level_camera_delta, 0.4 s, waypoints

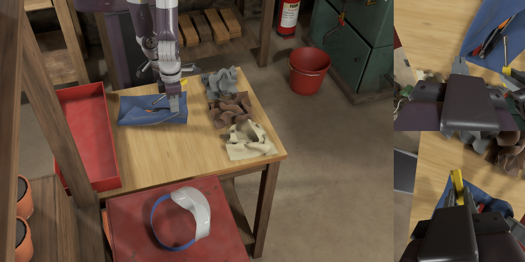R -109 1009 1160, 35 94 -1, 67 -26 -70, 21. L -104 976 1007, 2 99 -10, -20 11 97, 1. Base. Camera 1874, -2 74 68, 100 3 0

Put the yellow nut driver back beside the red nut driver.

R507509501500477497495 L500500500500500500501 B500500500
